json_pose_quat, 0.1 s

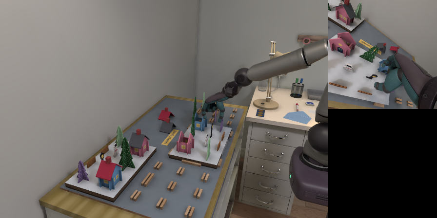R 503 -42 122, 1 0 -100, 99 -14 1, 37, tips 16 11 124, 15 82 125, 6 44 69, -10 41 62, -22 40 56. Base. Camera 282 1044 631, 36 -85 -39, -92 -39 0
{"arm": {"position": [0.503, -0.042, 0.122], "rotation": [0.004, 0.753, 0.658, 0.005], "gripper": 0.037, "thumb": [0.016, 0.011, 0.124], "index": [0.015, 0.082, 0.125], "middle": [0.006, 0.044, 0.069], "ring": [-0.010, 0.041, 0.062], "little": [-0.022, 0.040, 0.056]}, "base": [0.000, 0.000, 0.000]}

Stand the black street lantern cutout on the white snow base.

{"arm": {"position": [0.507, -0.076, 0.145], "rotation": [0.005, 0.821, 0.571, 0.004], "gripper": 0.036, "thumb": [0.016, 0.012, 0.124], "index": [0.015, 0.082, 0.126], "middle": [0.006, 0.043, 0.074], "ring": [-0.010, 0.040, 0.064], "little": [-0.021, 0.039, 0.058]}}
